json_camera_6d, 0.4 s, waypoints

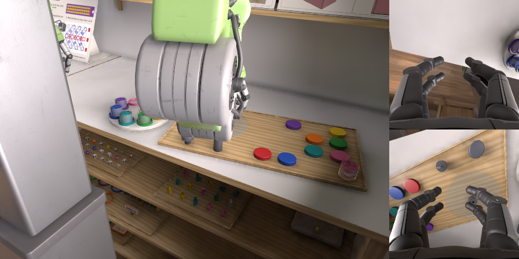R 82 -60 823, -1 85 53, -74 -36 56, 46, tips 18 -31 146, 18 31 146, -18 31 146, -18 -31 146. L -465 -201 988, -1 86 51, 96 16 -25, 40, tips 18 28 147, 18 -28 147, -18 -28 146, -18 28 147. Base. Camera 1277, 1 -86 -52
{"right": {"position": [0.082, -0.060, 0.823], "rotation": [-0.669, 0.382, -0.637, -0.743, -0.361, 0.564], "gripper": 0.046, "thumb": [0.018, -0.031, 0.146], "index": [0.018, 0.031, 0.146], "middle": [-0.018, 0.031, 0.146], "ring": [-0.018, -0.031, 0.146]}, "left": {"position": [-0.465, -0.201, 0.988], "rotation": [0.292, -0.489, 0.822, 0.956, 0.158, -0.246], "gripper": 0.040, "thumb": [0.018, 0.028, 0.147], "index": [0.018, -0.028, 0.147], "middle": [-0.018, -0.028, 0.146], "ring": [-0.018, 0.028, 0.147]}, "base": [0.000, 0.000, 0.000]}

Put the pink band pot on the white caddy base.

{"right": {"position": [0.210, -0.020, 0.761], "rotation": [-0.784, 0.316, -0.534, -0.620, -0.409, 0.670], "gripper": 0.046, "thumb": [0.019, -0.031, 0.146], "index": [0.018, 0.030, 0.146], "middle": [-0.018, 0.032, 0.146], "ring": [-0.018, -0.032, 0.147]}, "left": {"position": [-0.465, -0.201, 0.988], "rotation": [0.292, -0.489, 0.822, 0.956, 0.159, -0.245], "gripper": 0.040, "thumb": [0.018, 0.029, 0.147], "index": [0.018, -0.027, 0.147], "middle": [-0.018, -0.028, 0.146], "ring": [-0.018, 0.029, 0.147]}, "base": [0.000, 0.000, 0.000]}
